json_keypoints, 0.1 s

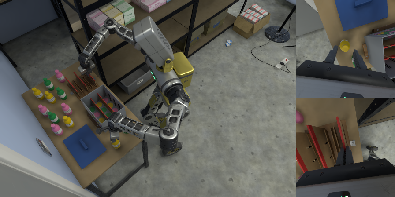R 481 -358 85, 7 -20 -98, -95 -32 0, 3. L 458 216 160, 20 -4 -98, -19 -98 0, 48. Base. Camera 423 713 1295, -19 -49 -85, -92 38 -2
{"right": {"points": [473.1, -334.2, 202.0, 492.2, -354.7, 84.8, 470.5, -361.9, 84.8]}, "left": {"points": [433.5, 220.4, 276.9, 451.5, 182.3, 159.5, 464.5, 249.3, 159.6]}, "base": [0.0, 0.0, 0.000]}

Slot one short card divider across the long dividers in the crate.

{"right": {"points": [473.0, -334.2, 207.0, 490.9, -355.1, 89.8, 471.8, -361.5, 89.8]}, "base": [-0.2, 0.0, 0.000]}
